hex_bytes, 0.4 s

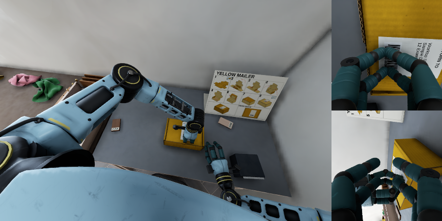R 224 598 176, -8 24 97, 2 97 -24, 18, tips 19 -18 131, 19 17 131, -19 17 131, -19 -17 131. L 125 654 242, 0 100 1, 16 -1 99, 0, tips 19 3 130, 19 -7 130, -19 -4 130, -19 7 130. Base. Camera 1549, 0 84 54, 100 0 0

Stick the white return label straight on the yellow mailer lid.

7FE8067F6800800800D5280080080080080080080080080080080080088D92C7F7800800800FF4800800800800800800800800800800800800800800800
